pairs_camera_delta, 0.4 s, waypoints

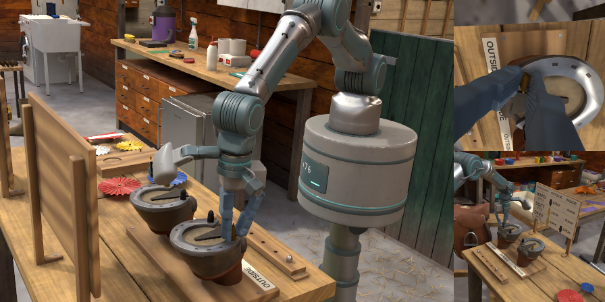R 6 164 996, -6 94 34, -97 2 -24, 11. Base. Camera 622, 5 -94 -34

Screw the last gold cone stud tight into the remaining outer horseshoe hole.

position x=-1 y=-1 z=+1 rotation rx=-1.0 ry=+17.3 rz=+5.8 grip=-11 | base forward=+0 left=+0 turn_left=+0.0
